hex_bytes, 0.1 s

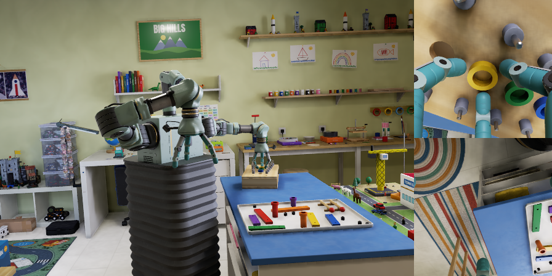R -61 225 1335, 0 100 0, 68 0 73, 142, tips 0 -82 147, 71 41 147, -71 41 147. L 325 465 2409, -2 100 2, 75 3 -66, 41, tips 0 28 146, 25 -14 147, -25 -14 146. Base. Camera 557, -1 11 99, 100 5 0

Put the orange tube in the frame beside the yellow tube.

8008008008008008000008008008008008008008008008007FF7FE7B7800800800B44800800800800800800800800800800800800
